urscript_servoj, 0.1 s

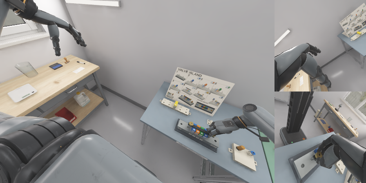R joints 46 55 -54 74 109 -83 -100, 539 -280 108, 0 -1 -100, -46 89 -1, 16, tips 15 31 123, 25 65 125, 6 62 123, -13 40 61. L joints -40 76 85 120 101 -98 11, 330 509 553, 0 0 -100, -100 0 0, 96, tips 17 13 122, 29 -106 123, 6 -107 125, -18 -107 121. Torso joints 816. Base. Camera 119 40 720, 58 35 -73, 51 -86 0
servoj([0.8080, 0.9686, -0.9343, 1.2849, 1.9058, -1.4568, -1.7455]) # right
rq_move(212) # right
set_thumb([0.015, 0.031, 0.123]) # right
set_index([0.025, 0.065, 0.125]) # right
set_middle([0.006, 0.062, 0.123]) # right
set_ring([-0.013, 0.040, 0.061]) # right
servoj([-0.6928, 1.3188, 1.4824, 2.0967, 1.7625, -1.7065, 0.1923]) # left
rq_move(0) # left
set_thumb([0.017, 0.013, 0.122]) # left
set_index([0.029, -0.106, 0.123]) # left
set_middle([0.006, -0.107, 0.125]) # left
set_ring([-0.018, -0.107, 0.121]) # left
set_torso([0.816])
set_base([0.000, 0.000, 0.0000])

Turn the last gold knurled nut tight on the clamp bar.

servoj([0.6665, 1.1350, -0.8898, 1.5247, 1.9094, -1.0884, -1.2930]) # right
rq_move(250) # right
set_thumb([0.018, 0.044, 0.119]) # right
set_index([0.025, 0.058, 0.123]) # right
set_middle([0.006, 0.058, 0.121]) # right
set_ring([-0.013, 0.040, 0.059]) # right
servoj([-0.6929, 1.3176, 1.4824, 2.0973, 1.7618, -1.7062, 0.1914]) # left
set_base([0.000, 0.000, -0.0002])
